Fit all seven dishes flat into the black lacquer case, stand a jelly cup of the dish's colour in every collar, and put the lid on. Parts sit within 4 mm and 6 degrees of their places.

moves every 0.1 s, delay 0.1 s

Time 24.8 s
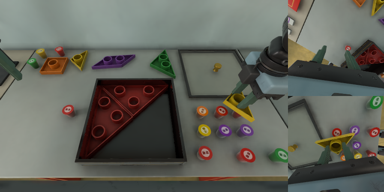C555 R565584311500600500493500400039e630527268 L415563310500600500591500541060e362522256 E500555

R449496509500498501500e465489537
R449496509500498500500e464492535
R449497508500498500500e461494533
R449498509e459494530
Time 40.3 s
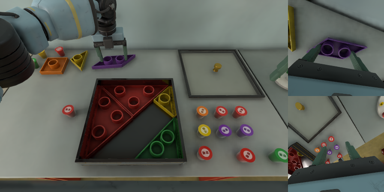C555 R588562307500600500590500456060e639528252 L468598373499600500600501508093e433537305 E500555

L503477481
L506474469500501500500
L507476459500502500500e464476492
L508480453e466479491
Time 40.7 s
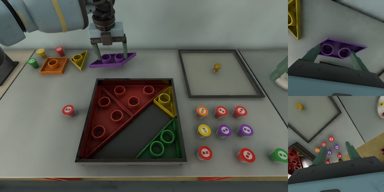C555 R588562307500600500590500456060e639528252 L470588361499600501600501507093e421528303 E500555

L509484449499501500500e470483489
L510486447499502500500e474485489
L510490446499502500500e479487490
L510491446e481488490
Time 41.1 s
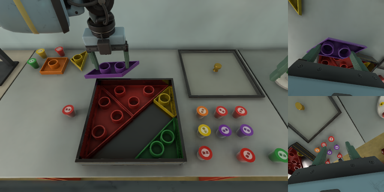C555 R588562307500600500590500456060e639528252 L474583339499600501600501505093e409522298 E500555

L510493445499501500500e486490492
L510494446499502500500e489490493
L510496446499502500500
L510497445
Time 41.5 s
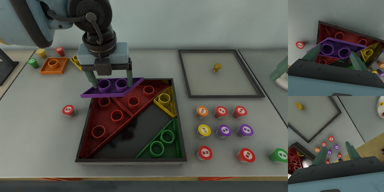C555 R588562307500600500590500456060e639528252 L478580316499600501600501503093e404518295 E500555

L510499445499502500500
L510500446e505493500
L510503448499502500500e509491501
L510505450e512493503
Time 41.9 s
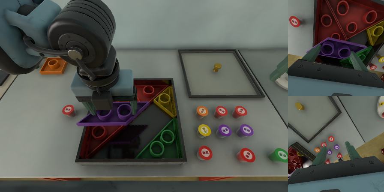C555 R588562307500600500590500456060e639528252 L482580293499600501600501500093e406514295 E500555

L507508461e512497504
L505509474500501499500
L503510486
L502508495
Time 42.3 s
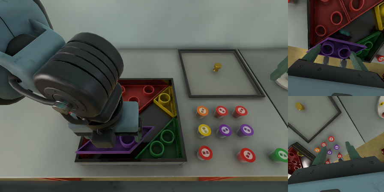C555 R588561306500600500590500456060e639528252 L484584280500600501600500499093e410514297 E500555

L500505500
L500503501
L500502500
hold
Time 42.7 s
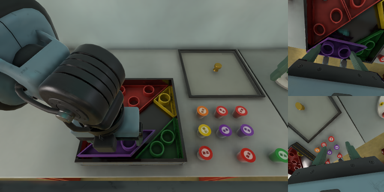C555 R588561306500600500590500456060e639528252 L484586280500600501600500499093e411515297 E500555

hold
hold
L500502499
L500509499
L500518500
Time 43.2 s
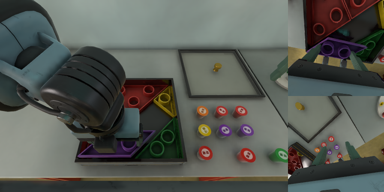C555 R588561306500600500590500456060e639528252 L484587280500600501600500499093e411516298 E500555

L500523500
L500523500
L500518499e504508503
L499512499
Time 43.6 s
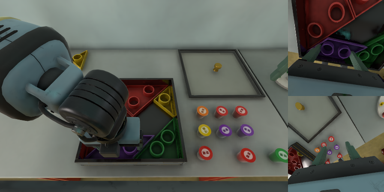C555 R588561306500600500590500456060e639528252 L484596280500600500600500499093e412521299 E500555

L499505499
hold
hold
hold
L500501500499500500510
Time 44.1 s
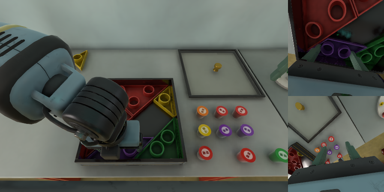C555 R588561306500600500590500456060e639528252 L484598279500600501600500499093e412522300 E500555

L500501500499499500507
hold
L500500500500500500500
L500495500
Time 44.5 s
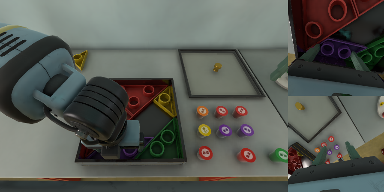C555 R588561306500600500590500456060e639528252 L484598279500600500600500499100e412522300 E500555

L499486501
L494479509500496500500
L486475524500489500500
L479477537500482500460e470488484
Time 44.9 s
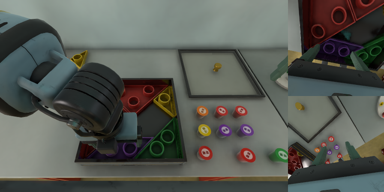C555 R588561306500600500590500456060e639528252 L481590284500600500600500507100e407518297 E500555

L474483545500479500460
L472491548500478501460
L471496548500477501472
L471498548500477500500e483503490
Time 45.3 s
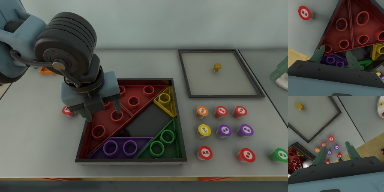C555 R588562307500600500590500456060e639528252 L469585304500600500592500539056e395518291 E500555

L471499549501477500500e487502492
L471500550501477500500e491504495
L472502549501477500500e497504499
L471504549500477501500
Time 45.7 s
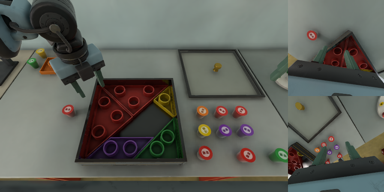C555 R588561307500600500590500456060e639528252 L457585326500600500573500568055e391520288 E500555

L471504549500477501500
L472505549501477500500
L472506549501477500500
L473506549501477500500
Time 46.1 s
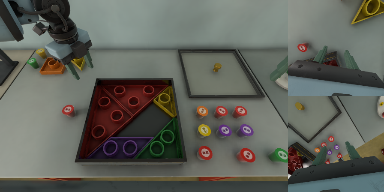C555 R588562307500600500590500456060e639528252 L444588347500600500546501589055e393523291 E500555

L473507548501477501500
L474508546501479501500
L476509543501481500500
L480509538501482500500
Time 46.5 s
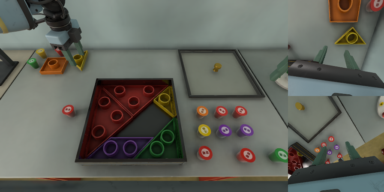C555 R588562307500600500590500456060e639528252 L433591367500600500515500599055e402528297 E500555

L485508530501486500500
L490508521501491500500
L495508511
L499507504500499501500
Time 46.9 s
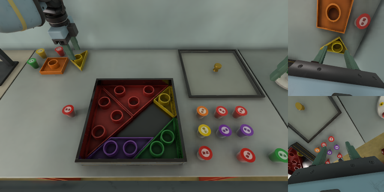C555 R588562307500600500590500456060e639528252 L427594376500600500500500600055e411533301 E500555

L501504501
L501502500
L500501500501500500500
hold
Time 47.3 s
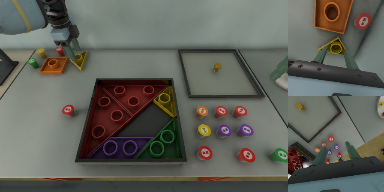C555 R588562307500600500590500456060e639528252 L428595376499600500500500600055e412534301 E500555

hold
hold
L500506501
L499511501501500500500
L499511500
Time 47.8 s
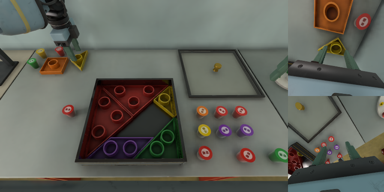C555 R588562307500600500590500456060e639528252 L427597376499600501500499600055e412535301 E500555

L499506499500500500479
L501503500
hold
hold
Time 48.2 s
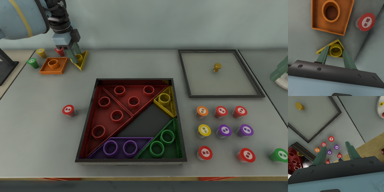C555 R588562307500600500590500456060e639528252 L427599376499600501500499600039e412536301 E500555

L500499499500500500490
L502492498500501500490
L505484494500503500490
L514478483500509500500e483478492
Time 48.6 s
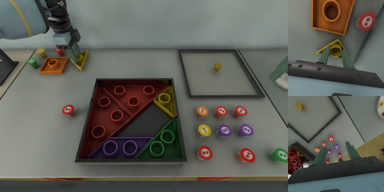C555 R588562307500600500590500456060e639528252 L428597376499600501501499600039e410534300 E500555

L522476472500516500500
L528478464500520500500
L531483460499522500500
L533488459499523500500
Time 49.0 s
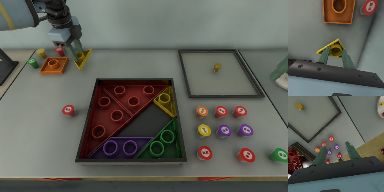C555 R588562307500600500590500456060e639528252 L438588363499600502525498597039e400524295 E500555

L534490459499523500500
L534493458499523500500
L534494458499523500500
L534496458499524500500e500493498
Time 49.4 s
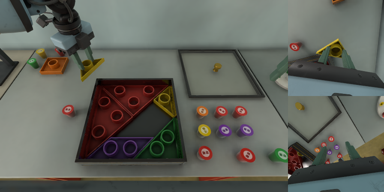C555 R588562307500600500590500456060e639528252 L452585345499600502556499583039e396521292 E500555

L534497458499524500500e504492500
L534498458499524500500e507493502
L534499458499524500500
L534500458499523500500
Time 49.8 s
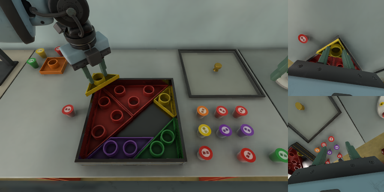C555 R588561306500600500590500456060e639528252 L465583329499600501579500561039e398518293 E500555

L534502458499523499500
L534503459499523499500
L533504459500523500500e524495509
L531506461500522500500
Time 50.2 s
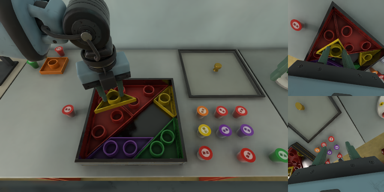C555 R588561306500600500590500456060e639528252 L481584309500600501596500526039e408517297 E500555

L528508465499520500500
L521510475499514500500
L513511485500508500500
L505510493500504499500
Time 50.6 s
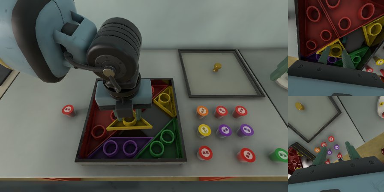C555 R588561306500600500590500456060e639528252 L491587296499600501600501502039e416517299 E500555

L501507498
L500504500
L500502500
L500501500
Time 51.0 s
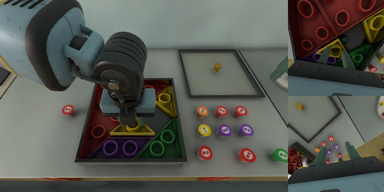C555 R588561306500600500590500456060e639528252 L492591294500600501600500499039e417519300 E500555

hold
hold
L500500501
L500502502
L500509502
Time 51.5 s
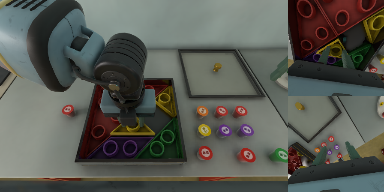C555 R588561306500600500590500456060e639528252 L492591295500600500600500499039e417520300 E500555

L500516501
L500517500
L499513499
L499507499
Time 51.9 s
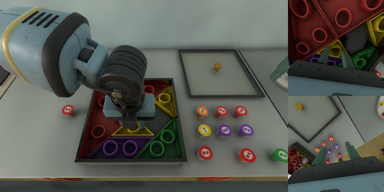C555 R588561306500600500590500456060e639528252 L492598295500600500600500499039e418524301 E500555

hold
hold
L500501500499499500510
L500501500499499500507
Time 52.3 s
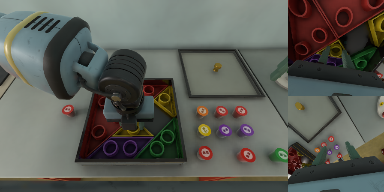C555 R588561306500600500590500456060e639528252 L492598295500600500600500499041e417524301 E500555

L500501500500500500500
hold
L500495500
L499488500e498491498
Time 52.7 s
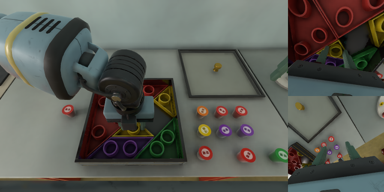C555 R588561306500600500590500456060e639528252 L492597295500600500600500499046e417524301 E500555

L492483507500498500500e490488495
L480482517500495500500e478490491
L468485525500492500500e468493487
L462488531500490500500
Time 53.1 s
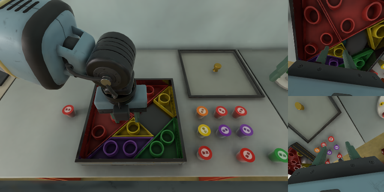C555 R588562306500600500590500456060e639528252 L484590301501600500600499506046e409519298 E500555

L459492533500489500509
L459495534500489501500
L459496534500489501500
L459497533500489500500
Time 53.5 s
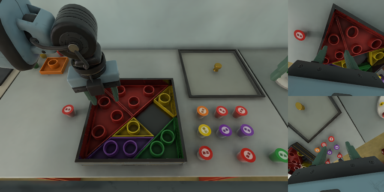C555 R588561306500600500590500456060e639528252 L467588316500600500598500522055e395521291 E500555

L458498534500489500500e479500486
L458499534501489501500e483501488
L459499534501490501500e486502490
L459500533500490500500
